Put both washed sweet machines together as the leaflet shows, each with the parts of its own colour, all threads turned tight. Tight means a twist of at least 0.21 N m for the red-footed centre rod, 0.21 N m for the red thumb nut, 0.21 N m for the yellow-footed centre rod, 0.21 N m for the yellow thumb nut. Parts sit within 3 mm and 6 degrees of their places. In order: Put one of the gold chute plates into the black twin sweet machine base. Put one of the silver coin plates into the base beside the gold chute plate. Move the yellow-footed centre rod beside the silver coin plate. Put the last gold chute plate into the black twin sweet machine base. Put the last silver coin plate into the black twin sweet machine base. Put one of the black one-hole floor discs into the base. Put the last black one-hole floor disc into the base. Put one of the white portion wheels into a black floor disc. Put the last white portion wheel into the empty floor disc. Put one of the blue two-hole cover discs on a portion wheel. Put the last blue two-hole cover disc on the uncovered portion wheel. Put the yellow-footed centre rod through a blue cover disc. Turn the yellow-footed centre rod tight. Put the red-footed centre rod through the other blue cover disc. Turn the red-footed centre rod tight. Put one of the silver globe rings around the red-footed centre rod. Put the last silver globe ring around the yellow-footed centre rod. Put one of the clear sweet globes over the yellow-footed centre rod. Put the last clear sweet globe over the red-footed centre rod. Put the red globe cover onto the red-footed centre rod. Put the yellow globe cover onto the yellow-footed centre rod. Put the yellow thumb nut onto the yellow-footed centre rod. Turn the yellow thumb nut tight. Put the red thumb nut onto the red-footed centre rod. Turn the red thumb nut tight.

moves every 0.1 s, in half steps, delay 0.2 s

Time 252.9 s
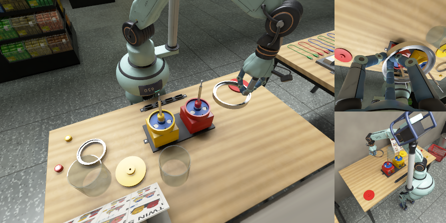C549 R571606364493600499402493482003t500483645i505503646m495503646e508514415

R439520563503490503500
R448566550502492501500
R464592533
R477602521
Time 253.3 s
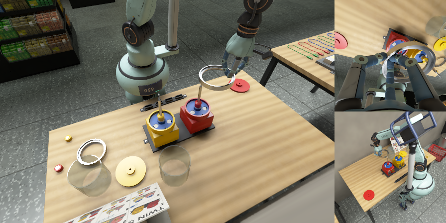C549 R556599381492600499404492474003t500483645i505503646m495503646e495503426

R485608515
R490606509
R493594506
R497580503
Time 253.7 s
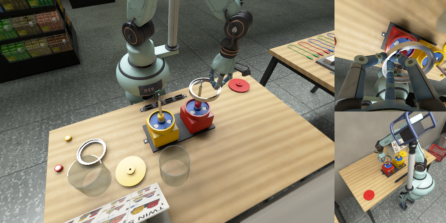C549 R551618386492600499404492472003t500483645i505503646m495503646e498505423

R499554502
R499532502
R498514501
R500504500
